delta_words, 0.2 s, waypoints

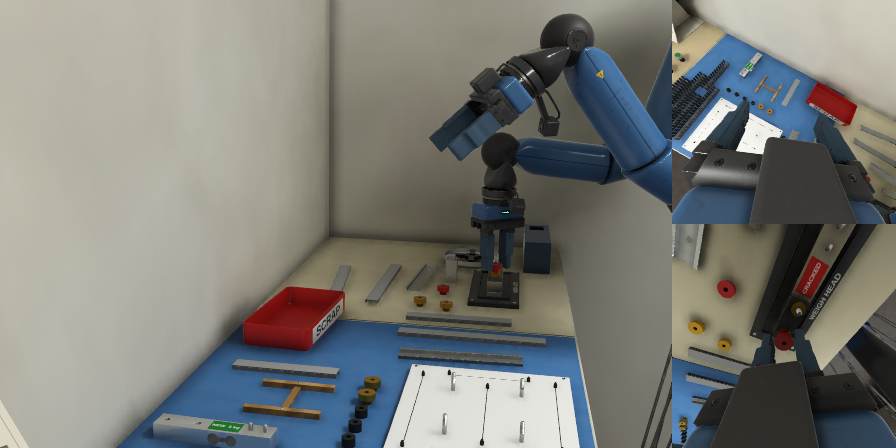R 322 418 1570, 0 100 0, 92 0 39, 31. L 166 135 1173, -75 66 -10, -13 0 99, 94. Base. Camera 497, 0 21 98, 100 0 0

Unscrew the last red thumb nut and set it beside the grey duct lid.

R right 0 cw 27
